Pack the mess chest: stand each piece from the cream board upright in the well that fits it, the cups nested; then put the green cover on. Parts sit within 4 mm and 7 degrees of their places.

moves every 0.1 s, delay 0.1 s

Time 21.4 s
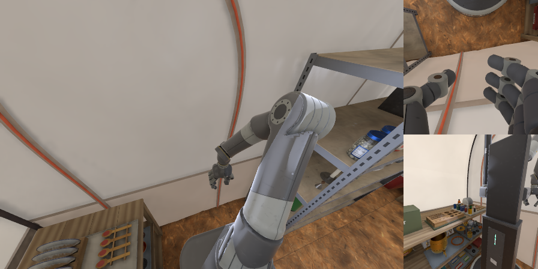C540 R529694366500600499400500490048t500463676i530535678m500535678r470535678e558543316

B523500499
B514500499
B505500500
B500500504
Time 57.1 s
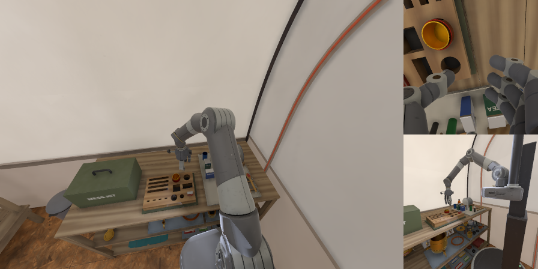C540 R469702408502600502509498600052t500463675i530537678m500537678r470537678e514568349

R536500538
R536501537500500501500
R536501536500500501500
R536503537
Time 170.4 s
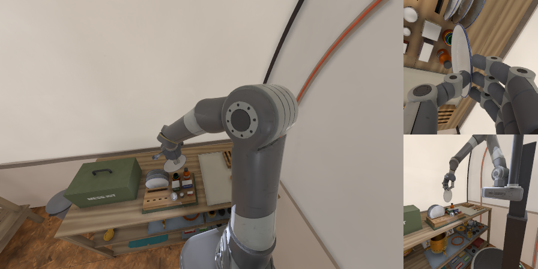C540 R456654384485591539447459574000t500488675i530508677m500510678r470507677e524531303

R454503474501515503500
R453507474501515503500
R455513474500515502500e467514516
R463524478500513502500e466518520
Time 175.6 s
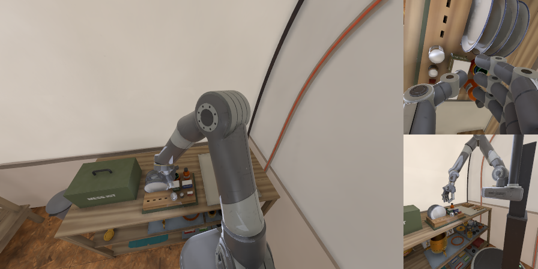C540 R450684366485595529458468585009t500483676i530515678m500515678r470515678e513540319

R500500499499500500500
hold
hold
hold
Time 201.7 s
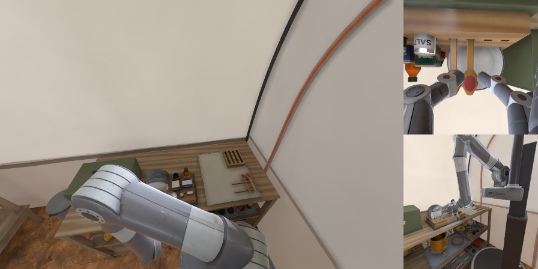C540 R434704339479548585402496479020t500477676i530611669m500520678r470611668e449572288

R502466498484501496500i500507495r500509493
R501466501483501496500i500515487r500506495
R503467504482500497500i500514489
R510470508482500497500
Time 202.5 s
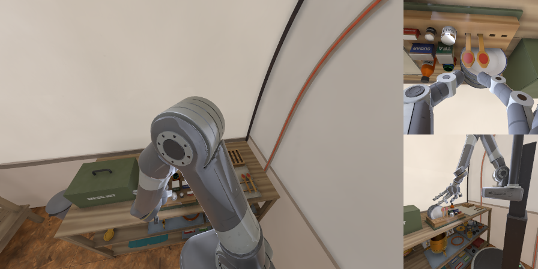C540 R444681341486584552402496481020t500477676i530625657m500521678r470624657e498535296

R548511524487500498500i500502498
R548515523489500498500
R548517522490500498500
R548519522491500498500
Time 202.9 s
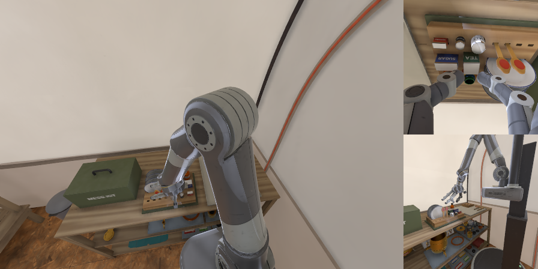C540 R464685351489594534402496481020t500477676i530623659m500521678r470624657e509533301

R547520521492500499500e519509530
R546520521493500499500e522511531
R546519521493500498500e529513532
R546519520493500498500e534515532
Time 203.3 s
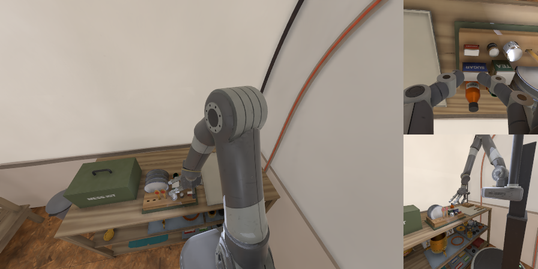C540 R482693359491597523402495481020t500477676i530623659m500521678r470624657e518537314

R546519519493500498500e535516529
R547519519492500498500e537518526
R548518518492499498500
R549517518492499498500
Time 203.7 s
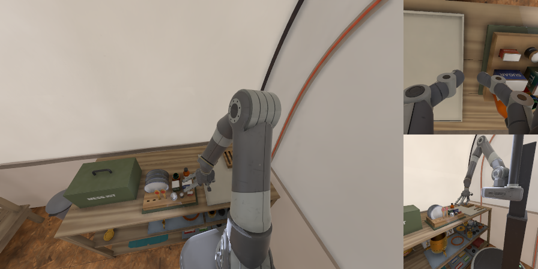C540 R502701367493599512402496482020t500477676i530623659m500521678r470624657e534544327

R549517518492500498500
R549517518491500498500r500500499
R550516517490500498500
R550514516490500498500r500501499
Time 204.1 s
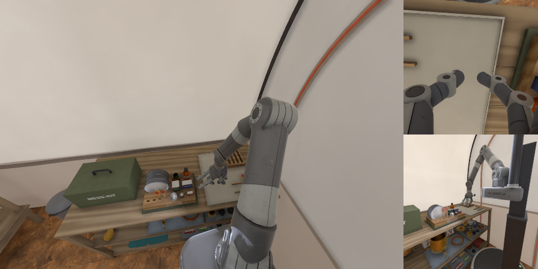C540 R527710376496600497402496482020t500477676i530623659m500521678r470624658e553555336

R550513514490500498500
R551512513489500497500
R552510513489500497500
R553509512488499497500
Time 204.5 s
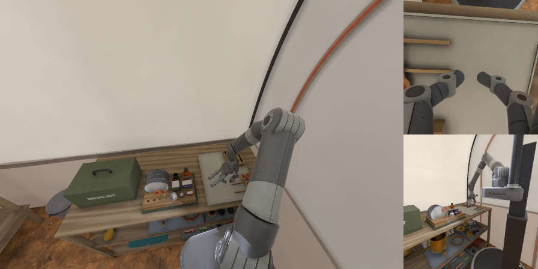C540 R549716382499598481402495483020t500477676i530623659m500521678r470625656e566567341

R553509510488499497500
R552510510488500497500
R546510509489500497500
R534509506492500497500
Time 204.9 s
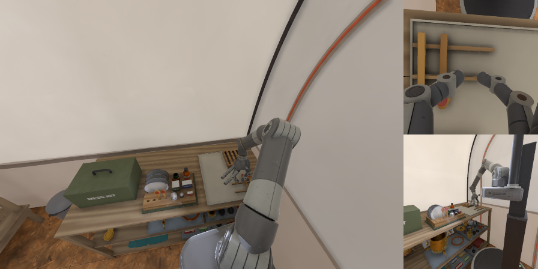C540 R572720387502593463402495483020t500477676i530623659m500521678r470625657e572581347

R520507503495500498500
R509503501
R503501501499499499500
hold
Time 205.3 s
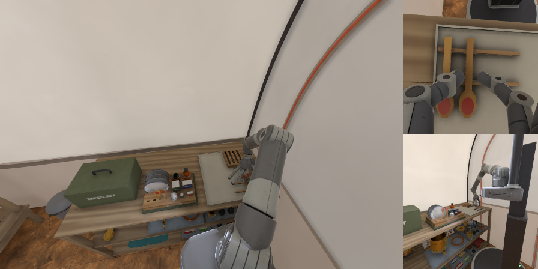C540 R583723388504589455401496483020t500477676i530623659m500521678r470625657e573590351

R499500500500500499500
hold
hold
R500508498
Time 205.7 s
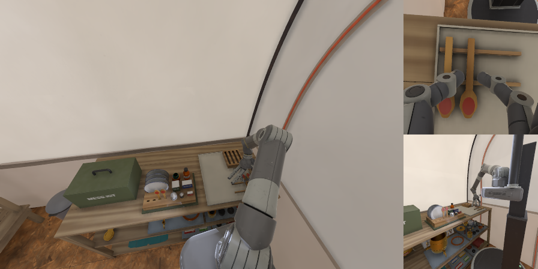C540 R583723389505589455402497483020t500477676i530623659m500521678r470625657e572590351

R500516496
R500518495
R500515496t500504500i500502498m500495500
R500509497501500500500t500505500
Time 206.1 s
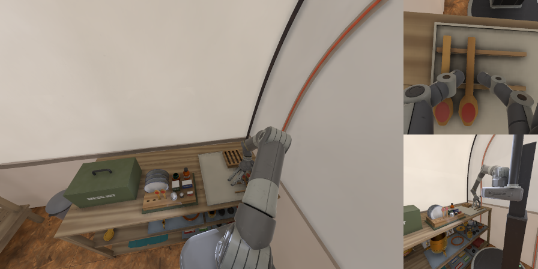C540 R583728387505589454402497483020t500477676i530623659m500521678r470625657e573594352

R500504498t500505500m500494500
R500501500t500501499i500502498m500498499
R500501500t500505498i500501499m500491497r500497503
Rt500509497i500497503m500485494r500493506
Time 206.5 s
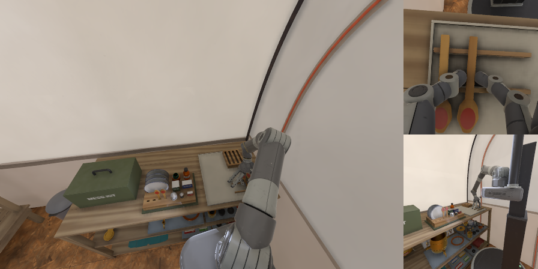C540 R583730387505589455402497483012t500481676i530622659m500516679r470625657e573595353

Rt500511496i500493506m500483493r500493506
Rt500511496i500491507r500492506
Ri500491506r500492506
R499498500i500493505m500485494r500492506
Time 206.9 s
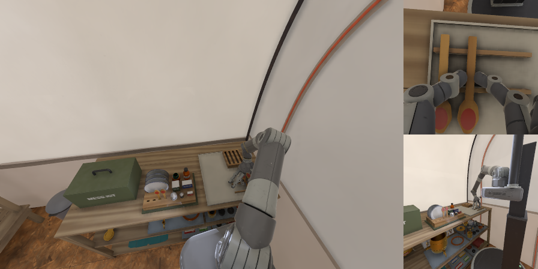C540 R583731387505589455402497483009t500482675i530616665m500514678r470618663e573595353

R494489498502500500500t500509497i500493504r500492505
R486479497505500500500i500492505r500492505
R472473494508499501500m500486494r500492505e499460483
R459474491510499501500i500494503r500492505
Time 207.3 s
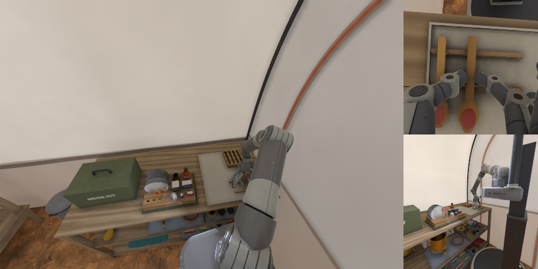C540 R580726386505591458402497483009t500482675i530606671m500514678r470607670e572588350

R453477490510499501500
R451479490510499501500t500508497i500497501
R451480489510499501500i500496502
R451481487510499502500i500496502m500487495
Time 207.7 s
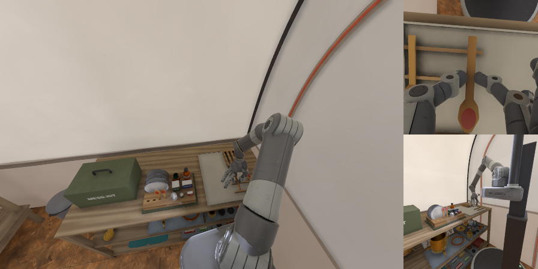C540 R561716382505596473402499481009t500483675i530600674m500515678r470600675e567570343

R451483487510499502500
R450483487510500501500
R451483486509500501500
R451484486509499502500
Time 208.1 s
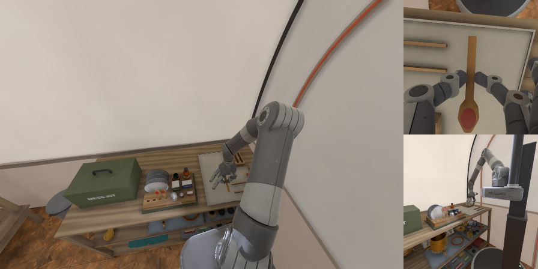C540 R539708377504599489402501480009t500483675i530596676m500515678r470600675e556556336

R451485486510499502500
R451485486510499501500
R450485485510499501500
R451485485509499501500e462482479
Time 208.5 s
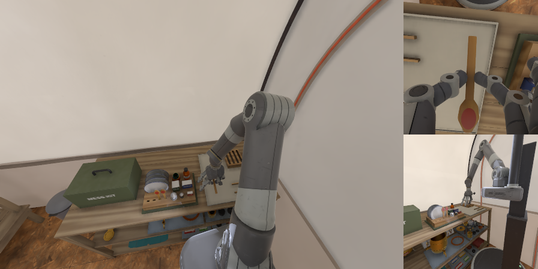C540 R517702371502600504402503479009t500483675i530596676m500515678r470600675e540545328

R452485485509499501500e469486479
R453486486509499501500e472488480
R453487486509499501500e473491481
R453487486509499501500e475492482
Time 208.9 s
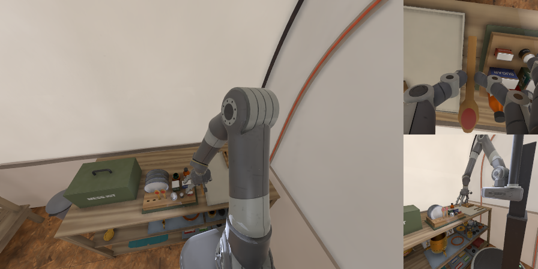C540 R496695364501598518403505477009t500483675i530596676m500515678r470600675e525539318

R452486485510499502500e474493481
R452486485510500502500e473495481
R450486485510500501500e474498483
R450487485510499501500e476500487
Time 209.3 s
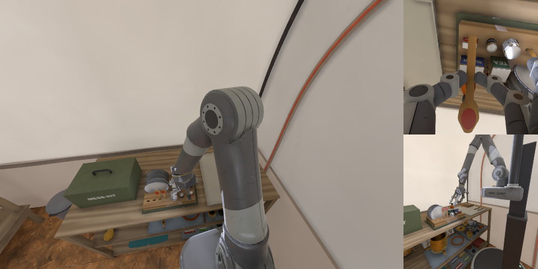C540 R475689358499595533403506477009t500483675i530596676m500515678r470600675e513536310

R451487485511499501500e476502491
R451488486511499501500e474505494
R450489486511499501500e472508495
R449491485512499501500
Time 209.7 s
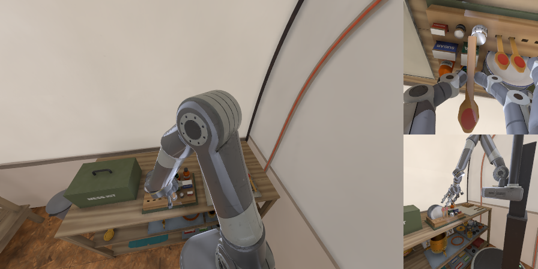C540 R453683352497588547403509477009t500483675i530596676m500515678r470600675e502537306

R449492485513499501500
R449494486513498502500
R449500487515498502500
R452507489517498501500
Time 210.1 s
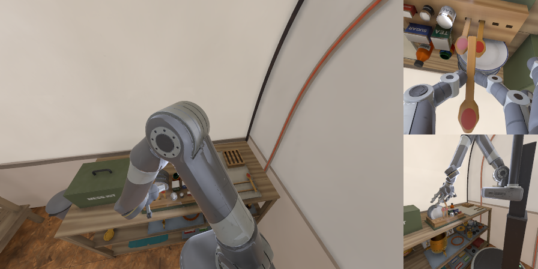C540 R431679345495578563403511478009t500483675i530596676m500515678r470600675e487542303

R465520495517498501500
R483534503517498502500
R499544509516498502500e448549488
R509548512514498501500
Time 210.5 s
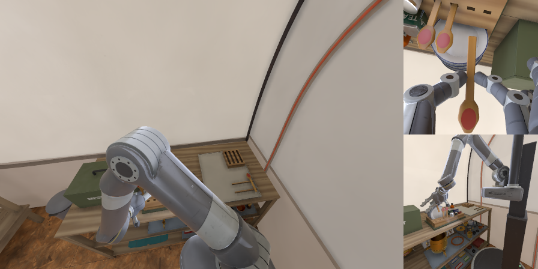C540 R416685343493562578403515479009t500483675i530596676m500515678r470600675e465558300

R511541511511499500500
R509530508507499500500
R506517505
R503507502501499500500
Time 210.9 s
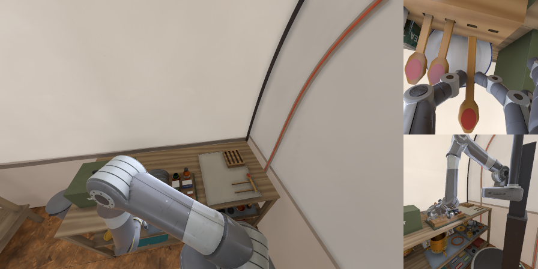C540 R418703347490547588403517480009t500483675i530596676m500515678r470600675e449577296

hold
hold
hold
R501501500
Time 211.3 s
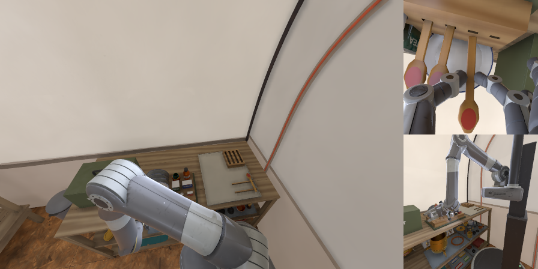C540 R418706348489545589404517480009t500483675i530596676m500515678r470600675e447579296

R501502500500499500500
R501503500
R501505500500499500500
R501505500
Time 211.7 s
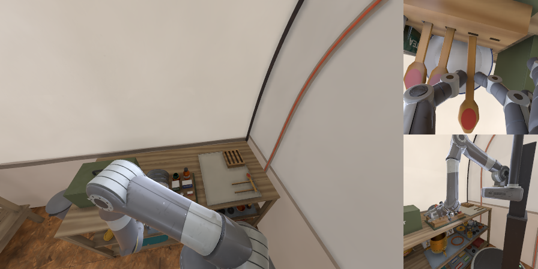C540 R419707348488545589404517479009t500483675i530596676m500515678r470600675e447579296

R502505500499500502500
R502505500499500503500
R503506501500500503500
R503505501500500504500
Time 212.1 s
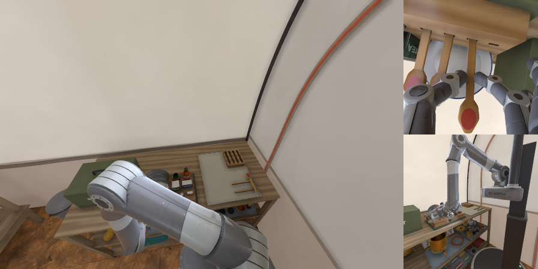C540 R419709348487545588404515478009t500483675i530596676m500515678r470600675e447581296

R502505500500500504500
R503505500500500503500
R502505500500500503500
R502505501
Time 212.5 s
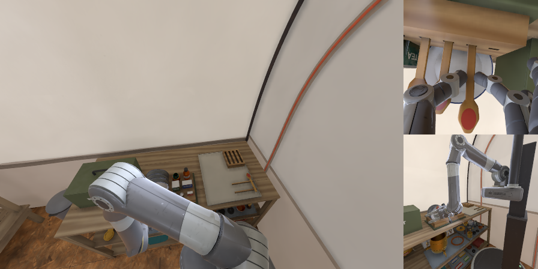C540 R420712348484544588403509478009t500483675i530596676m500515678r470600675e446583297

R502506501500500501500
R502505501500500502500
R501505500
R501506500500500502500
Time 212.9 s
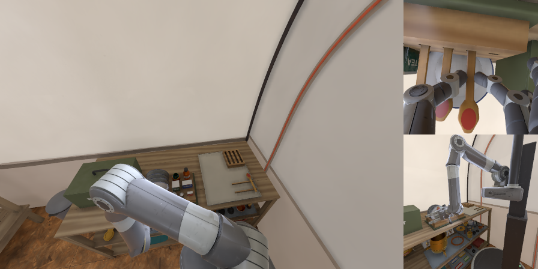C540 R421714349483544588403507478009t500483675i530596676m500515678r470600675e445586297

R501506500
R502505501500499502500
R501505500
R501504500499500501500
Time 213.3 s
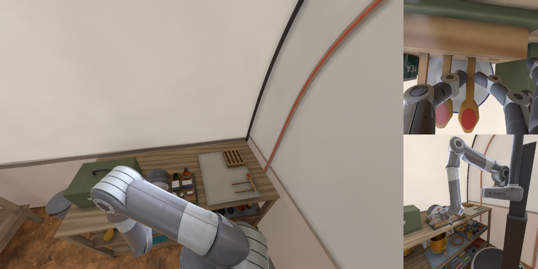C540 R421716349482543588403504478009t500483675i530596676m500515678r470600675e444588298

hold
hold
hold
Rt500504499i500499500m500494498
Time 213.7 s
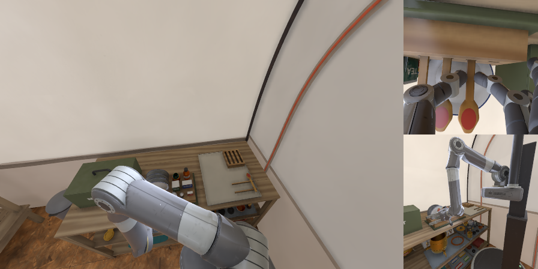C540 R421717349481544588403503478009t500483675i530596676m500515678r470600675e444589298

Rt500501500i500501500m500499500
R500500500t500498500i500501500m500501500
R499500500t500497500m500502500
Rt500496499i500499500m500503499
